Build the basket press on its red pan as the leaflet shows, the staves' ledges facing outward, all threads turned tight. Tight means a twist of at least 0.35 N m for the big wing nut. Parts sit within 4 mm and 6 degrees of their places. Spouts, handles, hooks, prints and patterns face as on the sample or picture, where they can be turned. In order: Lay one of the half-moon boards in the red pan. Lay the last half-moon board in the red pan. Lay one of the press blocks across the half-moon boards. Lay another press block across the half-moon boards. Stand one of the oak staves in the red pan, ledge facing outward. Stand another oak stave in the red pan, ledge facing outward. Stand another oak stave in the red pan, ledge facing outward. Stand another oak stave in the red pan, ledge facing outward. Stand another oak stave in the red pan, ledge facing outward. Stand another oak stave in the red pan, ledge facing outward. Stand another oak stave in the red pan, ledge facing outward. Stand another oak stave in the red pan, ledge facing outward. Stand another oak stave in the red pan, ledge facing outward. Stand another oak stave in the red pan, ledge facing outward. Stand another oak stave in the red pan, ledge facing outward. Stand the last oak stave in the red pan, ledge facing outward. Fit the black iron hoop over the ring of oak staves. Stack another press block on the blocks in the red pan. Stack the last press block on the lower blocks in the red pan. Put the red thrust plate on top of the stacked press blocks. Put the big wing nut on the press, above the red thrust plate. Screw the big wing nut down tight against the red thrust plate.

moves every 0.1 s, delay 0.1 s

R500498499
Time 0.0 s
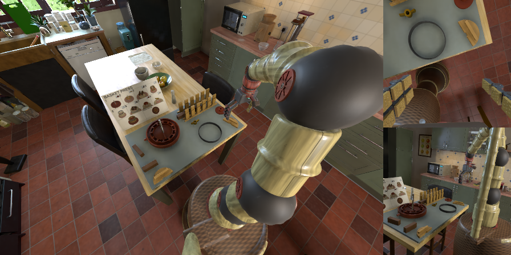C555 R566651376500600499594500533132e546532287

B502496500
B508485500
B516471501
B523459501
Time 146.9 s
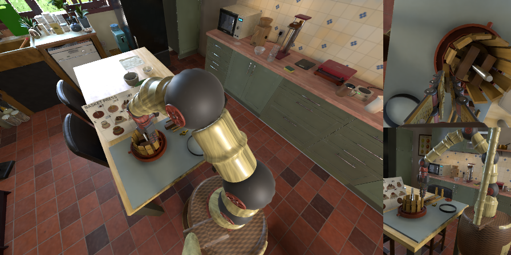C555 R440680350502600500419501559009e502545296

hold
hold
hold
hold
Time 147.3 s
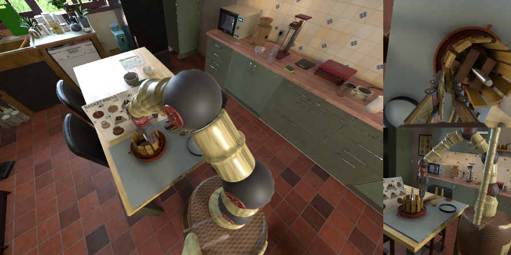C555 R440681349501600500419501559009e502545296

R502502500
R503506501
R503509500
R502509499
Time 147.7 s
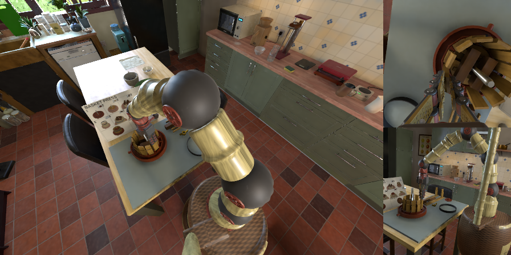C555 R440683350501600500419501559009e501546297

R502510499
R502510499
R501509499
R501507499
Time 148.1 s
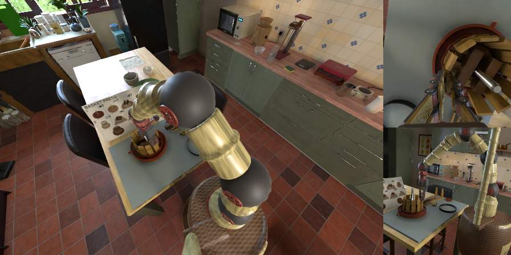C555 R440688349502600500419501559009e499548298

R501503500
R502500500
hold
hold
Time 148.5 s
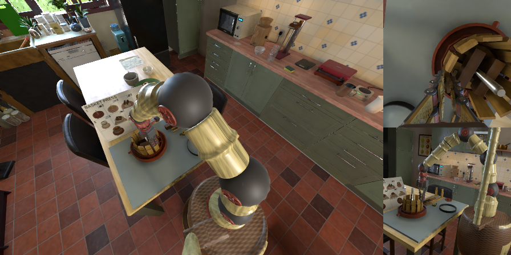C555 R440689349501600500419501559009e499549299

hold
hold
R502498500
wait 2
R502498500500500500510
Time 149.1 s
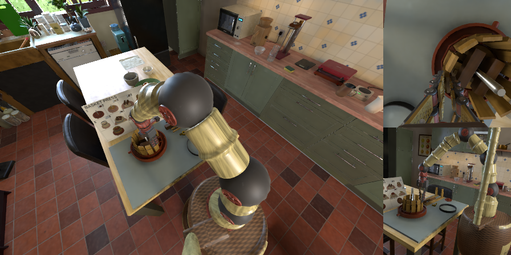C555 R440689350501600500419501559009e499549299

hold
hold
hold
hold
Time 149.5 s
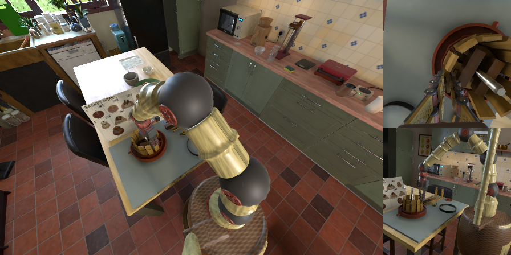C555 R440689350501600499419501559012e499549299

hold
R501494499
R501487499
R502479501
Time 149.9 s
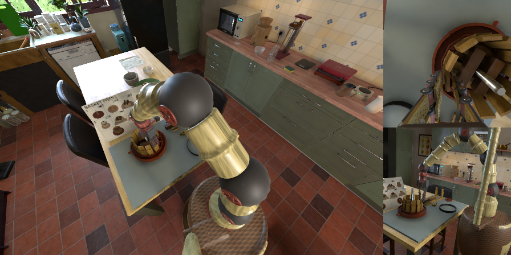C555 R440688350501600500419501559019e500548298

R505475503
R513477511500501500500
R524482522500503500500
R533489533500504500511
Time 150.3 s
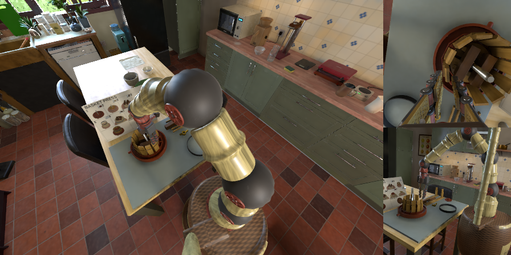C555 R443679353501600500420501559019e505545298

R538494539500504500500
R539497540500504500500
R540498540500504499500
R540499539501504499500
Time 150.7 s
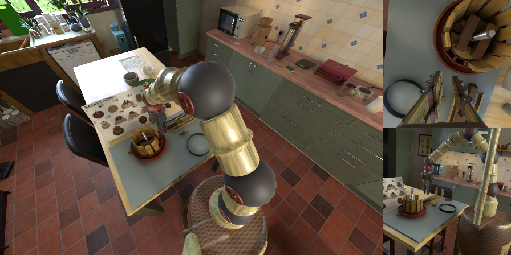C555 R458677369500600499423501564025e510545304

R540500540501504499500
R540500540501504500500
R541501540501504500500
R541501540501505500500
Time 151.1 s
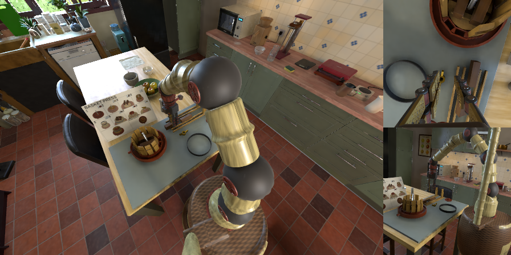C555 R474678386500600499427501568030e515547312

R541501540501505499500
R540501541501504499500
R540501540501504499500
R540502539500504500500
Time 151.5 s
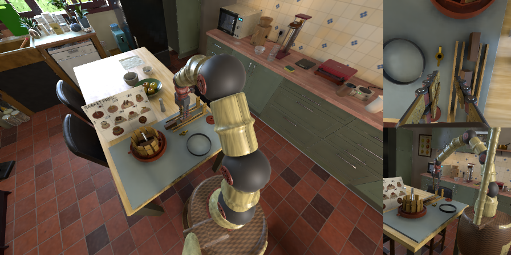C555 R490679403500600499432501573030e520552322

R540501540501504500500
R540501540501504500500
R540501540501504499500
R540502539501504499500
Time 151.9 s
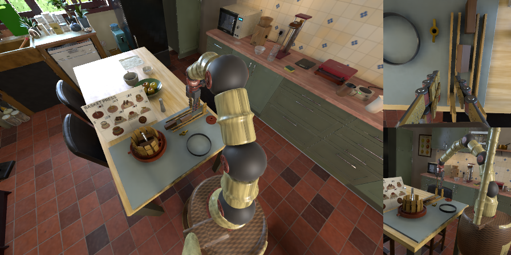C555 R505680420500600499436501577030e526558333

R539503540501505500500
R536503536501504500500
R532503532501503500500
R523504523501502499500
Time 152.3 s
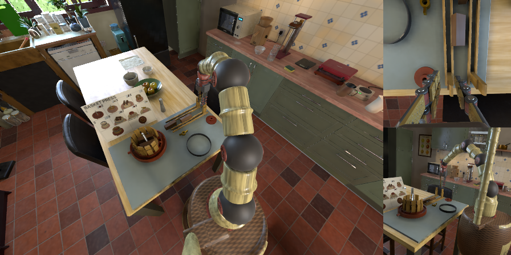C555 R521682436500600499441501581030e532567343

R513507512501502499500
R504506504
hold
Re498504508
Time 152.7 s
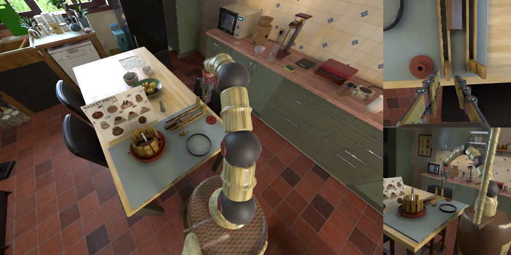C556 R526685441500600499443501582030e533570345

R500498498500500500500
hold
hold
hold
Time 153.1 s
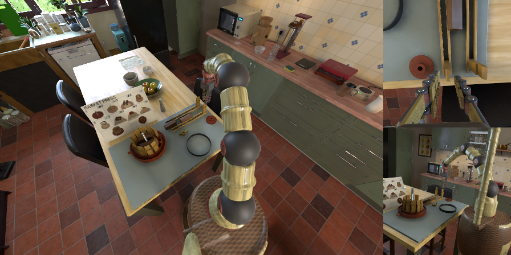C555 R526685441500600499443501582030e534570346

R499498498
R498498497
hold
R498498498
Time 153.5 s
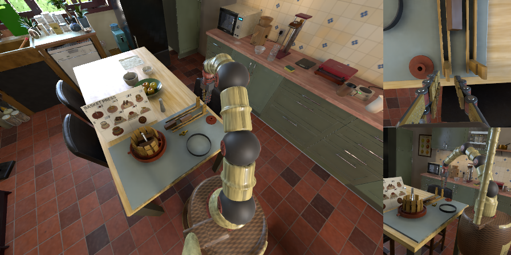C555 R526685441500600499443501582030e533570346

hold
hold
R500504499500499500500
R501511499500498500500
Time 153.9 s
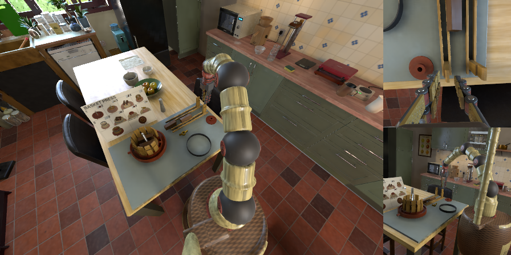C555 R525685441500600499443501582030e533570346

R501520499
R500524499500499500485
R500521499
R500513499
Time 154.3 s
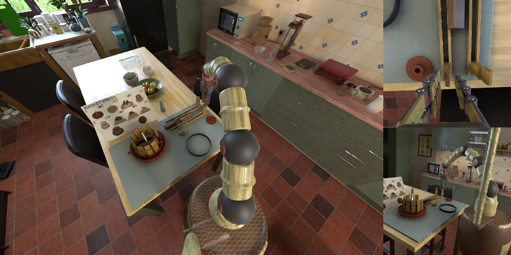C555 R525694441500600498441502581030e533575349

R500505498
hold
hold
R499498499500500500480
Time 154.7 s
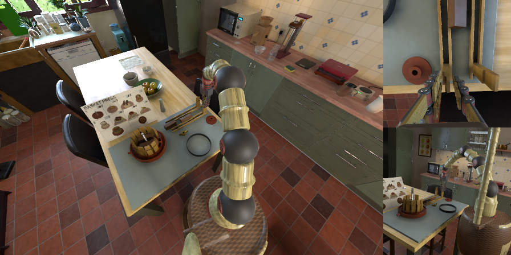C555 R526697441500600499441501581016e533575349

hold
hold
hold
hold
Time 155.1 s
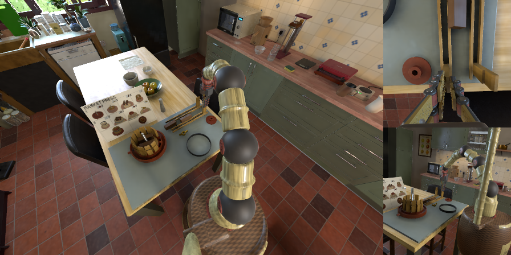C555 R525697441500600498441501581009e533576350

hold
hold
hold
R500491498
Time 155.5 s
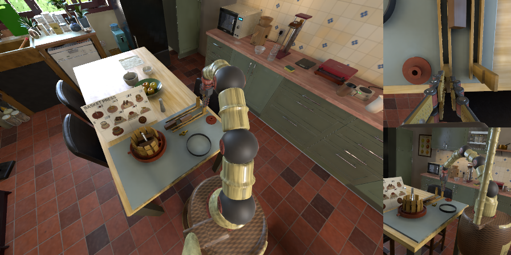C555 R525697441500600499441501581009e533576350

R499483498
R495478494500498500500
R488481487500496500500
R477484476500494500500
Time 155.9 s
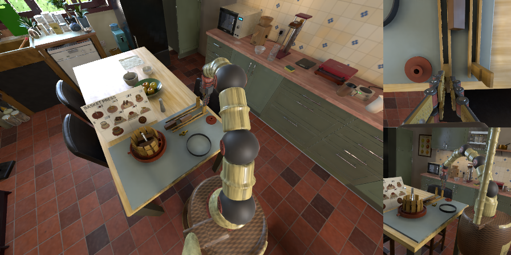C556 R524691440500600499439501579009e532571346

R468487467500492500500
R462488462500490500500
R460490460499489500500
R460491460499488500500
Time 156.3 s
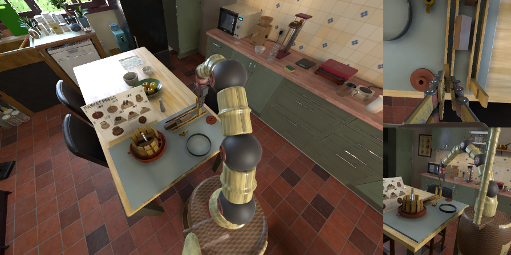C555 R511686427501600500430501571009e526562336

R460492460499488500500
R461492460499489500500
R461491460499489501500
R461492460500488501500
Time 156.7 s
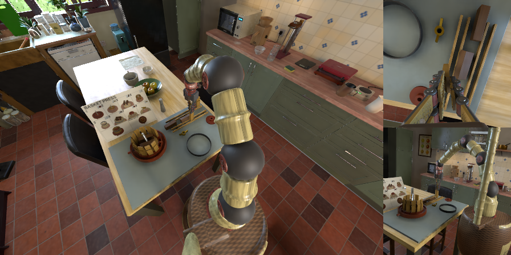C555 R495684411502600499419502559009e520555325

R461492460500488501500
R461492460499489500500
R462492460499489500500
R462493460499489501500
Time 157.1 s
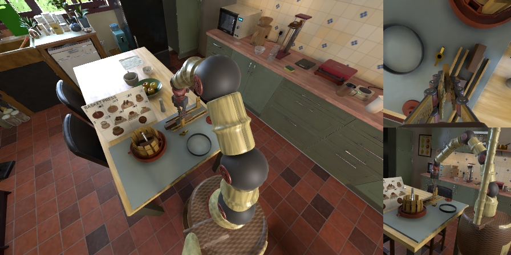C555 R478681394502600500411502545009e514550316

R462493461499489501500
R462493460499488501500
R462494460499488501500
R462495460500489501500
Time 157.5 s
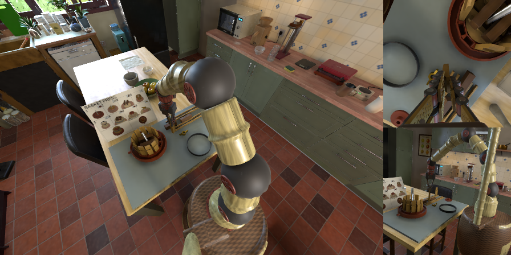C555 R462679378502600500404502529009e509547307

R462496461500489501500
R466499465499490501500
R473501472499492501500
R482504481499495501500
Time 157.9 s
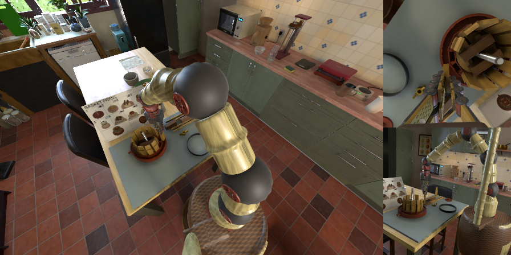C555 R447678363501600500401502514009e504546301

R490505489500497501500
R497503495
Re493500506
hold
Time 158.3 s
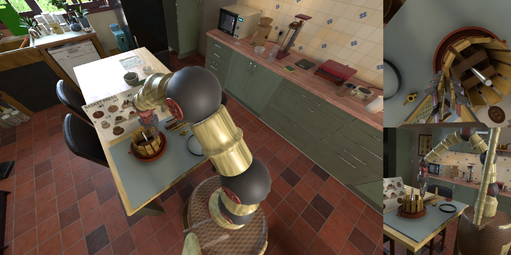C555 R443681359501600500401501510009e503546300

hold
R502503499499500500500
R502506500
R503509500
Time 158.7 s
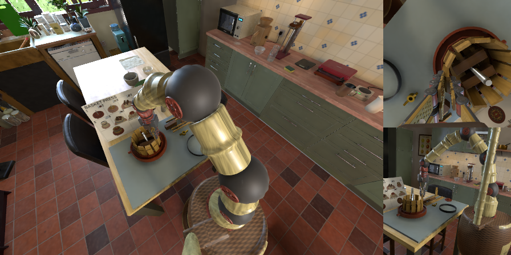C555 R443682359501600499401501510009e501547302

R502509500
R502509499
R502509499
R501509499
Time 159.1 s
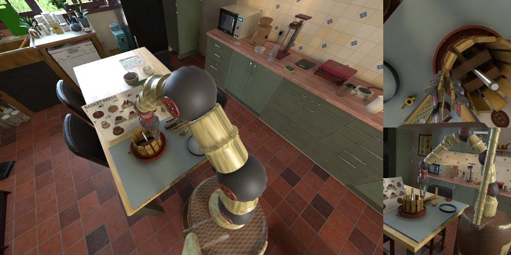C555 R443686359501600499401501510009e500548303

R501508499
hold
hold
hold
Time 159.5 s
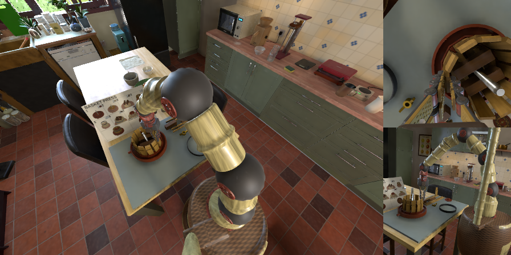C555 R443689359501600499401501510009e499550304

hold
hold
R503498500
hold
hold
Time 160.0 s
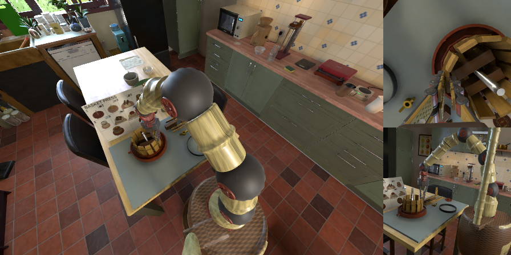C555 R444689359501600499401501510009e500549304

hold
R502498499500500499510
hold
hold
hold
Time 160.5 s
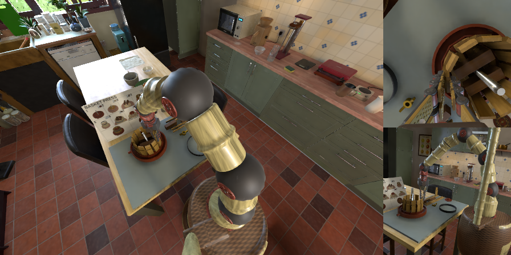C555 R444689359501600499401501510009e500549304

hold
hold
R501497500
R501491500
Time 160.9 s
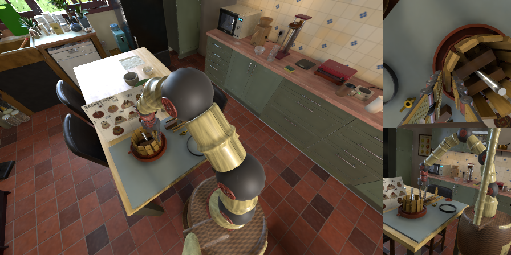C555 R444689359501600499401502510019e499549304

R501482500
R504475503500501501500
R509475509500503501500
R518480524500506500500
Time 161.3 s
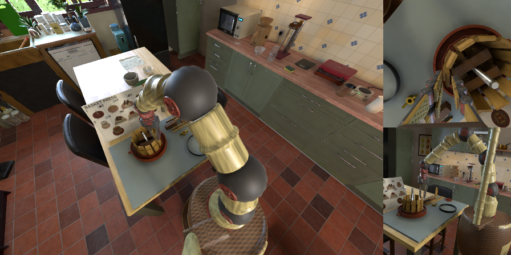C555 R445682360501600499401501511019e503546302

R527487537500509500511
R533493546500511500500
R535496548500511500500
R535498547501512500500
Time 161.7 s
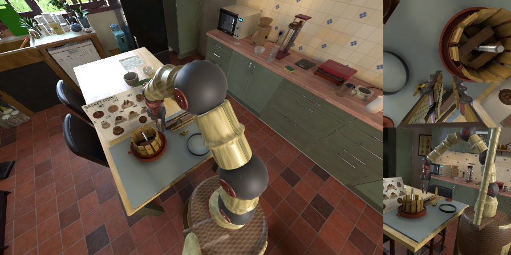C555 R455677376500600498403501524019e507548309

R535499547501512499500
R536500547501512499500
R535500547501512500500
R535501547501512500500
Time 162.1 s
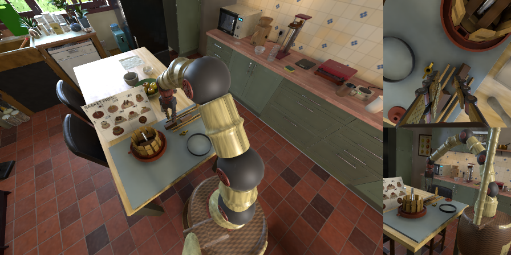C555 R469678396500600498409501540030e512552320

R536501548501512499500
R536502548501512499500
R535501547501511500500
R535501546501511500500
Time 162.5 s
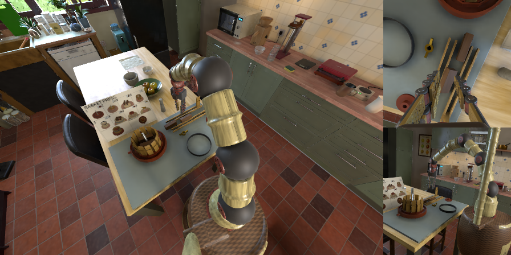C555 R483679416500600498417501556030e516559332

R535501547501512500500
R535501548501512499500
R535503547501512499500
R535503547502512500500
